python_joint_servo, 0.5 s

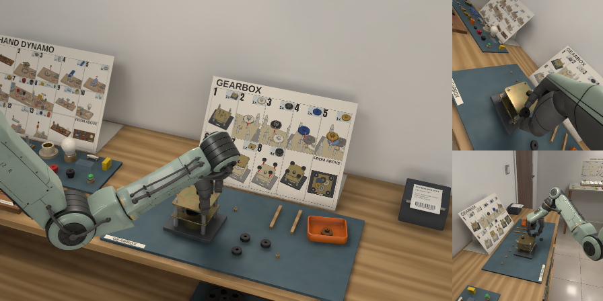R joints 57 24 92 38 -103 -64, 478 -377 981, 2 0 -100, 94 35 2, 12, tips 20 34 148, 21 79 150, 8 52 89, -13 48 80. Torso joints 735. Camera -777 -712 1944, 83 19 -53, 25 -97 4
arm.servo_j([0.992, 0.416, 1.610, 0.661, -1.792, -1.122])
arm.gripper.move(0.012)
arm.move_thumb(0.020, 0.034, 0.148)
arm.move_index(0.021, 0.079, 0.150)
arm.move_middle(0.008, 0.052, 0.089)
arm.move_ring(-0.013, 0.048, 0.080)
torso.move(0.735)

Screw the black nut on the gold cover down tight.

arm.servo_j([0.990, 0.394, 1.646, 0.639, -1.761, -1.048])
arm.gripper.move(0.000)
arm.move_thumb(0.020, 0.045, 0.146)
arm.move_index(0.022, 0.065, 0.147)
arm.move_middle(0.008, 0.052, 0.086)
arm.move_ring(-0.013, 0.048, 0.076)
